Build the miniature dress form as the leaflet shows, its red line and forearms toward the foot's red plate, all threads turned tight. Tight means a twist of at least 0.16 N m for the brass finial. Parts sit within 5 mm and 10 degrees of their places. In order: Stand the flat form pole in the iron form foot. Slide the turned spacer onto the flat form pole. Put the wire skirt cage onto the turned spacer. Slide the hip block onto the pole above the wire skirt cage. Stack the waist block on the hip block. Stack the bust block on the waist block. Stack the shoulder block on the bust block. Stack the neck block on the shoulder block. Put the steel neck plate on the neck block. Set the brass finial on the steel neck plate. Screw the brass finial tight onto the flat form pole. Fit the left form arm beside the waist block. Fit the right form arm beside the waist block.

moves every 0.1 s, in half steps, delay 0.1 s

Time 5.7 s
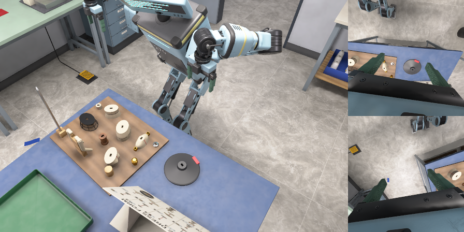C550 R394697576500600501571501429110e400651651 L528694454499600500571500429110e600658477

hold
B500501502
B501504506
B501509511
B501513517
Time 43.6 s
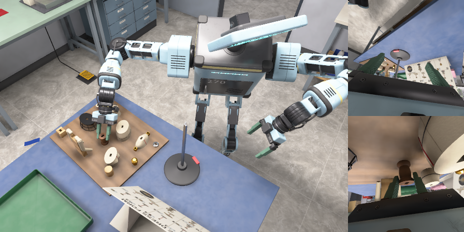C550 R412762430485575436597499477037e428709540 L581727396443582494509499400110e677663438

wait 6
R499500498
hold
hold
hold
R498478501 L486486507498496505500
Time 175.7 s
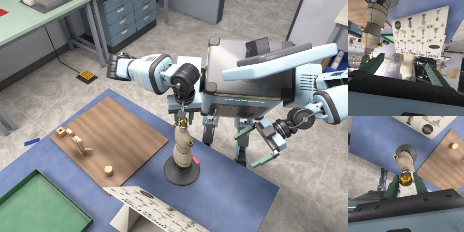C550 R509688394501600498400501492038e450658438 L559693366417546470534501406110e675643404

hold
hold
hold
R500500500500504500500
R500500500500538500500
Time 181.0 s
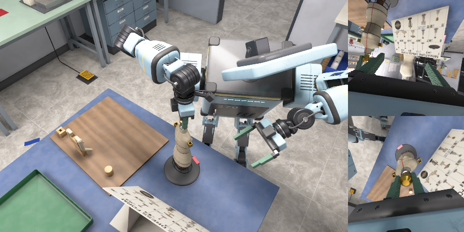C550 R509688394502600498516497401029e459640454 L559693366417546470534501406110e675643404

R500500500500490500500
hold
hold
hold
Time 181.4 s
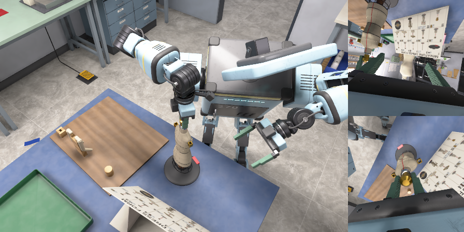C550 R509688394502600498521497402029e459640454 L559693366417546470534501406110e675643404

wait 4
R500500500500496500500
R500500500500494500515
hold
R500500500500498500500
hold
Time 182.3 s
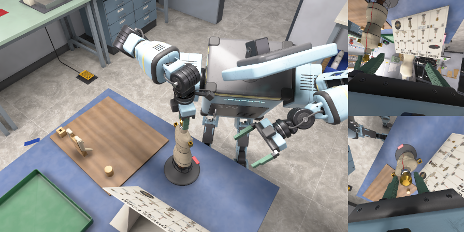C550 R509688394502600498523497403042e459640454 L559693366417546470534501406110e675643404

R500498500
R500486500
R500470500
R500454500
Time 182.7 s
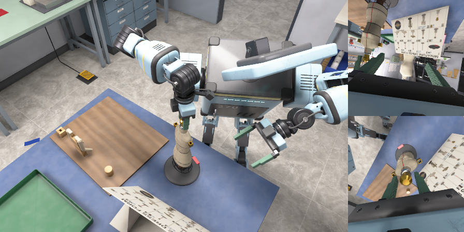C550 R509687394502600498524497403044e459640454 L559693366417546470534501406110e675643404

R502446499
R502452499
R500464500
R498482501
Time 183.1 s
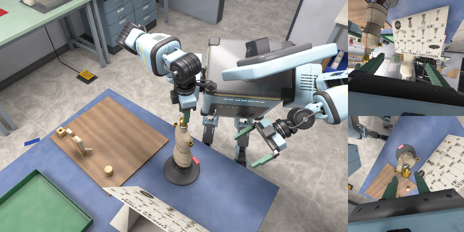C550 R509677394502600498524497403044e462637455 L559693366417546470534501406110e675643404

R500494500
hold
hold
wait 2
R481508503500502500491
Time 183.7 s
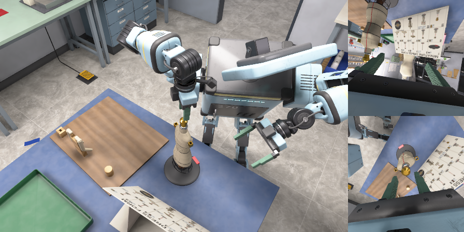C550 R509675394501600498524497403044e463637455 L559693366417546470534501406110e675643404

R457516509500506500500
R430526516499512498500e450542526
R410534522499516498500e437558535
R393540524501518497500e435568540
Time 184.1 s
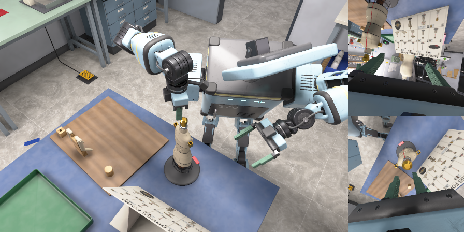C550 R500678396502600497519497402035e457641458 L559693366416546470534501406110e675643404

R385542526502520499500e436578542
R385542526500520500500e444580545
R385542526500522500500e460568552
R383542527500522500500e475552560
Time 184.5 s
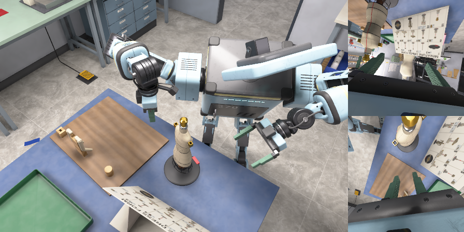C550 R477687401504600497505497400035e443658467 L559693366417546470534501406110e675643404

R382542529500520500500e484542560
R384542528500520500500e487540554
R386540527500520500500e484552540
R384542528500520500500e483562529
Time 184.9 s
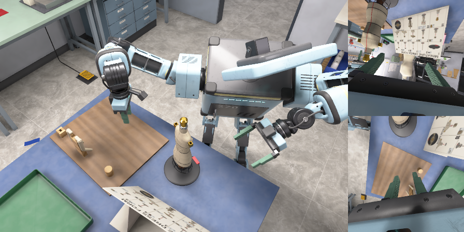C550 R452697407505600497490497401035e439669480 L559693366416546470534501406110e675643404

R385544526500520500500e497528533
R383544527500520500500e518470540
R382540529500522500500e525448532
R381540530500522500500e513476511
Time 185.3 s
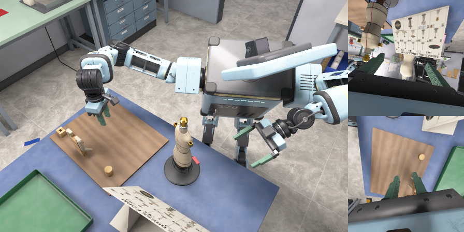C550 R428707412506600496476497403035e438674487 L559693366417546470534501406110e675643404

R381540527498520501500e495508496
R379542527498520501500e488522486
R380542526498522501500
R388540524498520501500
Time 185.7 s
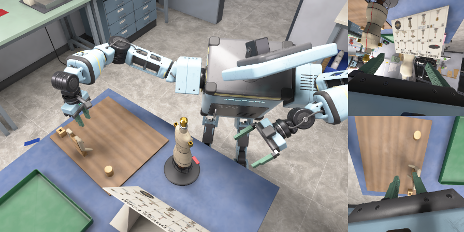C550 R403716418506600495462497408035e438674486 L559693366417546470534501406110e675643404

R398534521498518501500
R421526516499514503500
R447518511499508503500
R471506506499504503500
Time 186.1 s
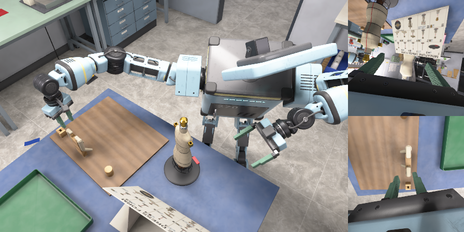C550 R382724422506600493450497413035e435681478 L559693366417546470534501406110e675643404

R488500504
hold
hold
hold
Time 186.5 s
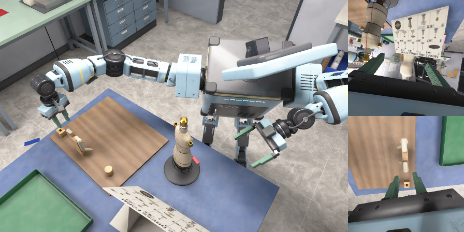C550 R378725423505600493449497414035e434682476 L559693366417546470534501406110e675643404

hold
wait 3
R500522500
R500546500
R502560499
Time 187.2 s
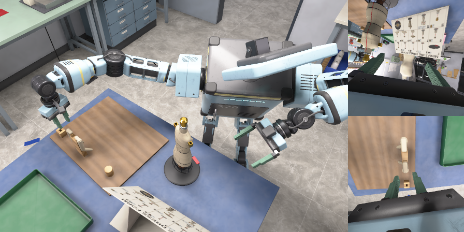C550 R379728423505600493449497414035e434683476 L559693366417546470534501406110e675643404

R502560499
R504554498
R504544498
R502526499
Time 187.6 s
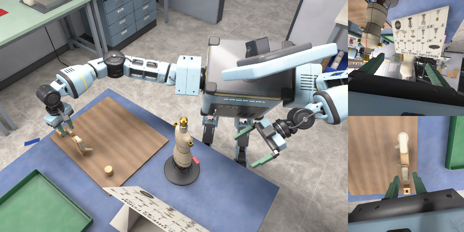C550 R379739422505600493449497414035e434686478 L559693366417546470534501406110e675643404

hold
hold
R500498500500500500465
hold
